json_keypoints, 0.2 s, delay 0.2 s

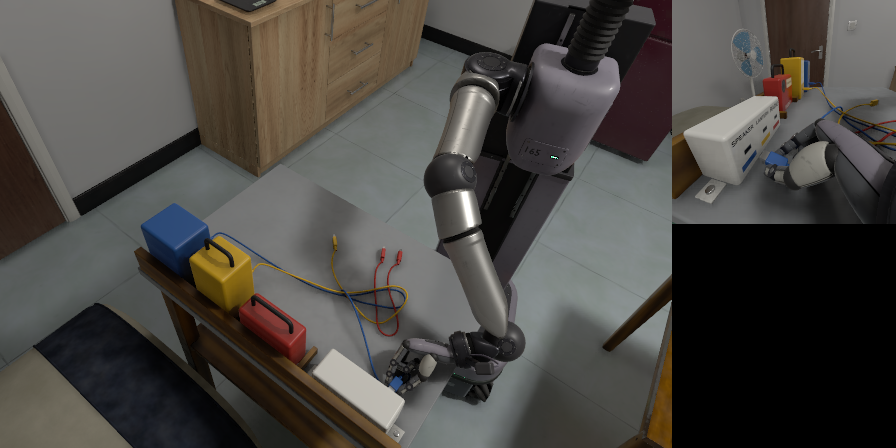R 621 -141 20, 74 -32 -59, -34 -94 9, 6, tips 13 25 105, 13 50 106, 5 37 56, -8 35 49. Base. Camera 992 -169 788, -65 -20 -73, -36 93 7
{"arm": {"points": [532.3, -102.5, 90.0, 625.8, -129.3, 18.6, 617.0, -153.7, 20.9], "thumb": [13.3, 25.0, 104.8], "index": [13.0, 50.3, 106.2], "middle": [5.1, 37.0, 55.5], "ring": [-8.3, 34.8, 49.2]}, "base": [0.0, 0.0, 0.000]}

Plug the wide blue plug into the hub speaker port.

{"arm": {"points": [525.9, -100.3, 108.6, 618.5, -130.0, 37.6, 611.7, -148.8, 39.4], "thumb": [13.4, 33.3, 102.8], "index": [14.3, 41.8, 103.7], "middle": [5.0, 36.8, 56.1], "ring": [-8.3, 34.9, 49.1]}, "base": [0.0, 0.1, 0.000]}
